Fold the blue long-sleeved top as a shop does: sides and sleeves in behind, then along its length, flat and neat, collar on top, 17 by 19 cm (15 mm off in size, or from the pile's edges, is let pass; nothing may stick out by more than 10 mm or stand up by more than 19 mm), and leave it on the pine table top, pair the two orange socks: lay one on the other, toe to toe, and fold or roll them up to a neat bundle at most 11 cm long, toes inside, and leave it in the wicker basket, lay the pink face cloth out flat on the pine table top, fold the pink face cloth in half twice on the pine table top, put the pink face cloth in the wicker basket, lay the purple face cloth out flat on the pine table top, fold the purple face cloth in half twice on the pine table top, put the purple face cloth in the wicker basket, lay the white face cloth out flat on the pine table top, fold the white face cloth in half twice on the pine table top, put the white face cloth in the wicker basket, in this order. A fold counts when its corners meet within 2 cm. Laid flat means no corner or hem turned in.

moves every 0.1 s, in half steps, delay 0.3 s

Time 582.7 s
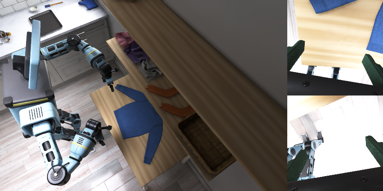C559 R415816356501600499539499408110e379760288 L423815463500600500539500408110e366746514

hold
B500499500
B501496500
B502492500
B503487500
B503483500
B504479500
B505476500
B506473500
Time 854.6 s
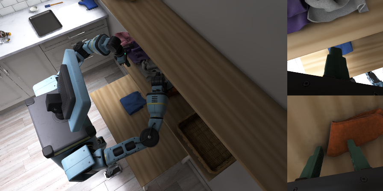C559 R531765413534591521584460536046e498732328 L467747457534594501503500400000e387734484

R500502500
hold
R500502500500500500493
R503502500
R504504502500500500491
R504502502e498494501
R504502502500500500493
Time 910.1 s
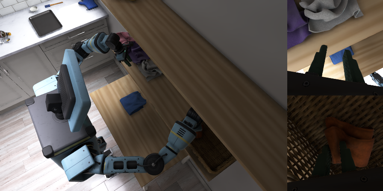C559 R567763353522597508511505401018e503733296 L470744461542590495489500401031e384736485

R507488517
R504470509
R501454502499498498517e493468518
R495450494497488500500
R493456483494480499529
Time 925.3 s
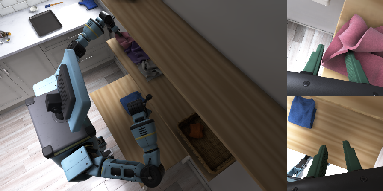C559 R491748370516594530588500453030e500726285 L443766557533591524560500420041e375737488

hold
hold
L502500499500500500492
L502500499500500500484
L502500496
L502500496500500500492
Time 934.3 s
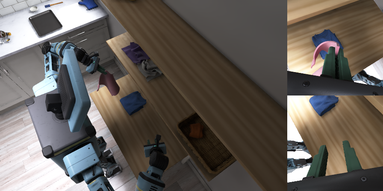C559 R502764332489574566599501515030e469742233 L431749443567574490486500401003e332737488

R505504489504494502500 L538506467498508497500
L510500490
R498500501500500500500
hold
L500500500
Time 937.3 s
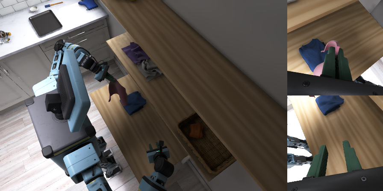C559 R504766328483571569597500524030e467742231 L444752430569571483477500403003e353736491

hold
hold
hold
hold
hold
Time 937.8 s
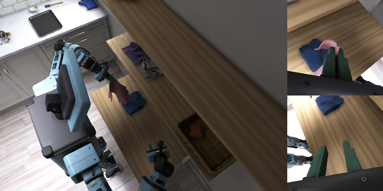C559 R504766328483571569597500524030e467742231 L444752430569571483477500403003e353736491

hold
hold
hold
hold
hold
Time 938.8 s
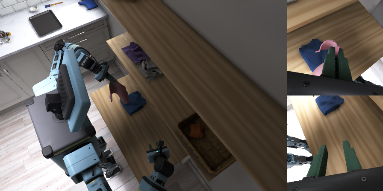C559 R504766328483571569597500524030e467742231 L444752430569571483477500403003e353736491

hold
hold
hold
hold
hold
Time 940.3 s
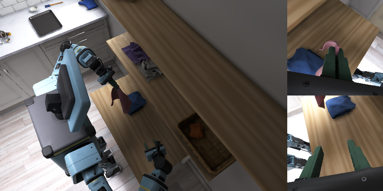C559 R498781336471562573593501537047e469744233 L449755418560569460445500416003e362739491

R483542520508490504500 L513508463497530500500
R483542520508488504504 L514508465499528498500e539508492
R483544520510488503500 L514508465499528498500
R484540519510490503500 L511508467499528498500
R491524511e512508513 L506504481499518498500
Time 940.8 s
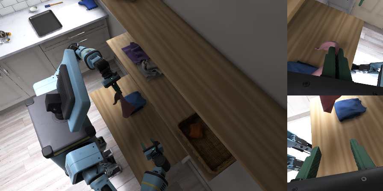C559 R493793342460555574588501547060e474748237 L453757408548567444424499435003e372743489

R498508504501498502500e506496505
hold
R497500500
hold
L502500499
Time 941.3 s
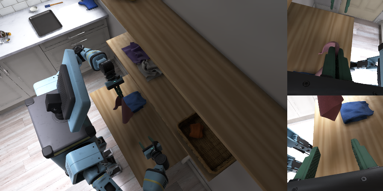C559 R491800345454550574585500553060e478751241 L456758402539567436415500448003e380745487

hold
hold
hold
hold
hold
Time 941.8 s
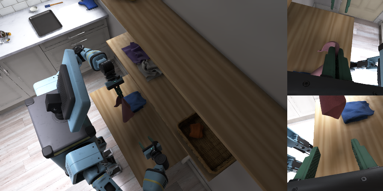C559 R490800345454550574585500553060e478751241 L456758402539567436415500448003e380746487

hold
hold
hold
hold
hold
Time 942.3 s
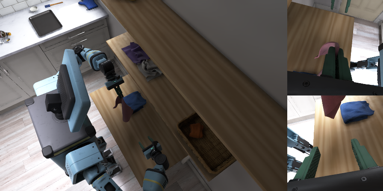C559 R490800345454550574585500553060e478751241 L456758402539567436415500448003e380746487

hold
hold
hold
hold
hold
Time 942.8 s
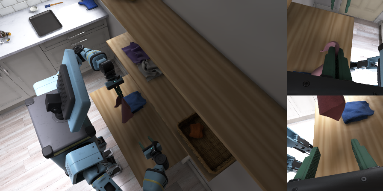C559 R490800345454550574585500553060e478751241 L456758402539567436415500448003e380746487

hold
hold
hold
hold
hold
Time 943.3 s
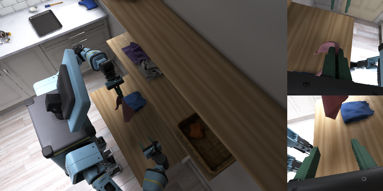C559 R490800345454550574585500553060e478751241 L456758402539567436415500448003e380746487

hold
hold
hold
hold
hold
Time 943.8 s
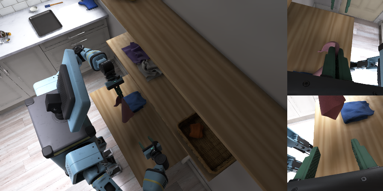C559 R490800345454550574585500553060e478751241 L456758402539567436415500448003e380746487

hold
hold
hold
hold
hold
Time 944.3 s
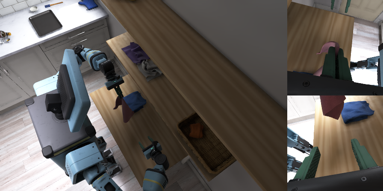C559 R490800345454550574585500553060e478751241 L456758402539567436415500448003e380746487

hold
hold
hold
hold
hold
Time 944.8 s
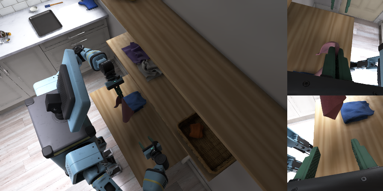C559 R490800345454550574585500553060e478751241 L456758402539567436415500448003e380746487

hold
hold
hold
hold
hold
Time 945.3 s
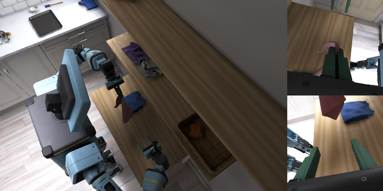C559 R490800345454550574585500553060e478751241 L456758402539567436415500448003e380746487

hold
hold
hold
hold
hold
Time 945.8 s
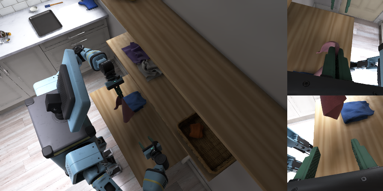C559 R490800345454550574585500553060e478751241 L456758402539567436415500448003e380746487

hold
hold
hold
hold
hold
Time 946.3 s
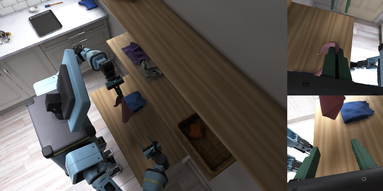C559 R490800345454550574585500553060e478751241 L456758402539567436415500448003e380746487

hold
hold
hold
hold
hold
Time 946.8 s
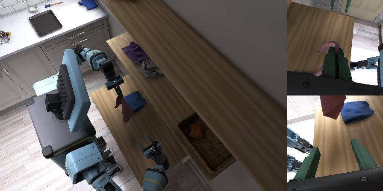C559 R490800345454550574585500553060e478751241 L456758402539567436415500448003e380746487

hold
hold
hold
hold
hold
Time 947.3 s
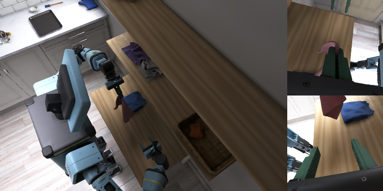C559 R490800345454550574585500553060e478751241 L456758402539567436415500448003e380746487

hold
hold
hold
hold
hold
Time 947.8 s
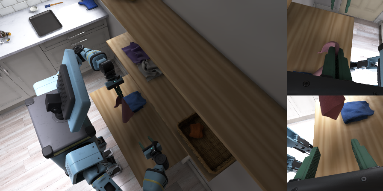C559 R490800345454550574585500553060e478751241 L456758402539567436415500448003e380746487

hold
hold
hold
hold
R494500512500496500500 L495500496500512500500
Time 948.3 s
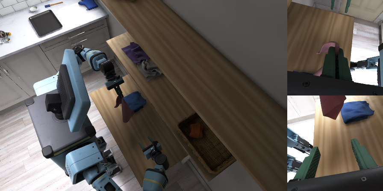C559 R490800345454550574585500553060e478751241 L456758402539567436415500448003e380746487

R487500522500492500500 L490500493500522500500
R483500527500490500500 L490500493500526500500
R483500527500490500500 L490500493500526500500
R484500526500490500500 L490500493500526500500
R483500525500490500500 L489500491500526500500
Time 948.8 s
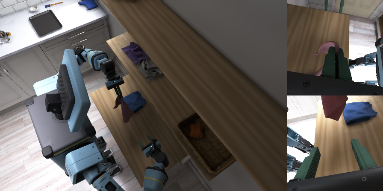C559 R488800348451550572583500556060e480752243 L454758401532567433410500457003e381747487

R483500525500490500500 L490500493501526502500
R483498527500490500500 L490500493501526502500
R484500526500490500500 L488500494500526500500
R483500525500490500500 L488500494500526500500
R482500526500490500500 L488500494500526500500e520500490
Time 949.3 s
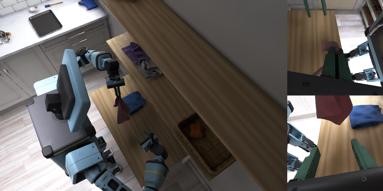C559 R484800355444550567577500564060e485755249 L451758399515567427402500480003e386749484

R483500527500490500500 L488500494500526500500e522498489
R484500526500490500500 L489500495500526500500e522502489
R484500526500490500500 L491500494498526501500
R483500525500490500500 L491500494500526503500
R485500523500490500500 L489500495500524500500
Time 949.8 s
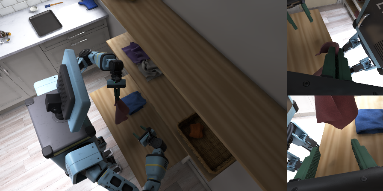C559 R479800363438550561570500571060e490757256 L448758397497567426400501505003e392750482

R491500514 L493500498502514499500
hold
hold
L499500498
hold
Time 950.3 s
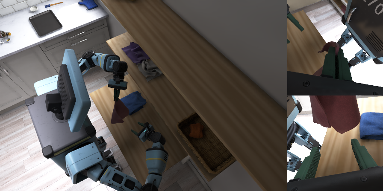C559 R475800368434550556565501576060e493759264 L446758396483567428403500523003e397751479

hold
hold
hold
hold
hold
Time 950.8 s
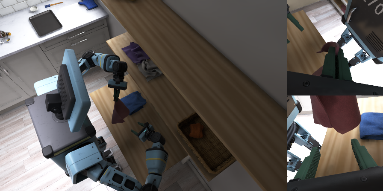C559 R475800368434550556565501576060e493759264 L446758396483567428403500523003e398751478

hold
hold
hold
hold
hold
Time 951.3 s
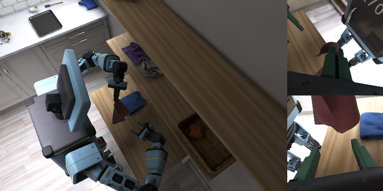C559 R475800368434550556565501576060e493759264 L446758396483567428403500523003e398751479

hold
hold
hold
hold
hold
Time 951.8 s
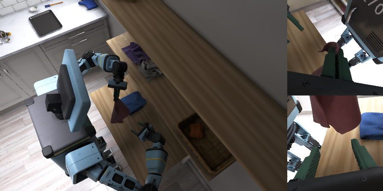C559 R475800368434550556565501576060e493759264 L446758396483567428403500523003e398751479

hold
hold
hold
hold
hold
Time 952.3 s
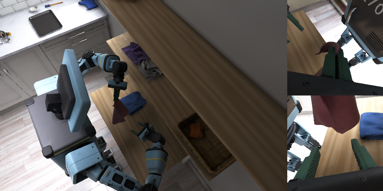C559 R475800368434550556565501576060e493759264 L446758396483567428403500523003e398751479

hold
hold
hold
hold
hold
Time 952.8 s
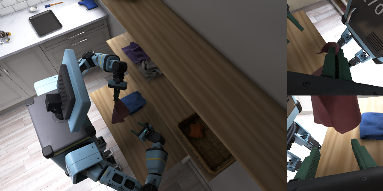C559 R475800368434550556565501576060e493759264 L446758396483567428403500523003e398751479

hold
hold
hold
hold
hold
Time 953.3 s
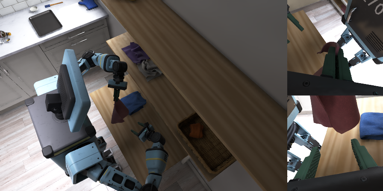C559 R475800368434550556565501576060e493759264 L446758396483567428403500523003e398751479

hold
hold
hold
hold
hold
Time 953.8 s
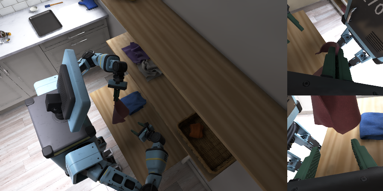C559 R475800368434550556565501576060e493759264 L446758396483567428403500523003e398751479

hold
hold
hold
hold
hold
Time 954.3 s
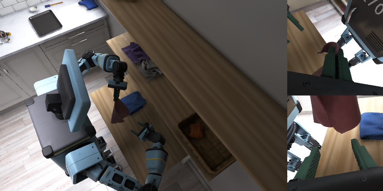C559 R475800368434550556565501576060e493759264 L446758396483567428403500523003e398751479

hold
hold
hold
hold
hold
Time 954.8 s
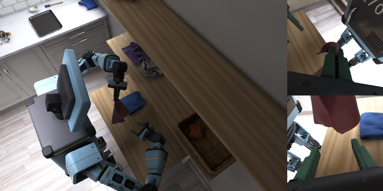C559 R475800368434550556565501576060e493759264 L446758396483567428403500523003e398751479

hold
R487504512500496500500e508498514
R472506523500490500497
R466508528500490500500
R466510525500492500497
